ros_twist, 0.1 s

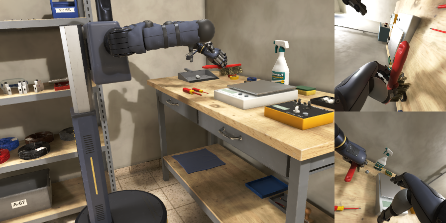R 520 -65 1124, 32 -11 -94, 88 -32 34, 96, tips 15 -12 123, 21 106 124, 4 106 125, -13 107 122, -28 104 102. L 724 61 1037, 65 -7 -76, -6 99 -14, 30, tips 17 -24 124, 23 -69 126, 5 -68 125, -12 -59 121, -28 -64 109. Camera -169 -1309 1254, 34 89 -29, 93 -37 -6

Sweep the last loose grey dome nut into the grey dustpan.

right_twist: {linear: {x: 0.000, y: 0.000, z: 0.000}, angular: {x: 0.00, y: 0.00, z: 0.00}}
right_gripper: {position: 0.096}
right_thumb: {thumb_x: 0.000, thumb_y: 0.000, thumb_z: 0.000}
right_index: {index_x: 0.000, index_y: 0.000, index_z: 0.000}
right_middle: {middle_x: 0.000, middle_y: 0.000, middle_z: 0.000}
right_ring: {ring_x: 0.000, ring_y: 0.000, ring_z: 0.000}
right_little: {little_x: 0.000, little_y: 0.000, little_z: 0.000}
left_twist: {linear: {x: 0.075, y: -0.276, z: 0.008}, angular: {x: -0.35, y: 0.02, z: 0.26}}
left_gripper: {position: 0.015}
left_thumb: {thumb_x: 0.000, thumb_y: 0.000, thumb_z: 0.000}
left_index: {index_x: 0.000, index_y: 0.000, index_z: 0.000}
left_middle: {middle_x: 0.000, middle_y: 0.000, middle_z: 0.000}
left_ring: {ring_x: 0.000, ring_y: -0.014, ring_z: 0.000}
left_little: {little_x: 0.000, little_y: 0.000, little_z: 0.000}
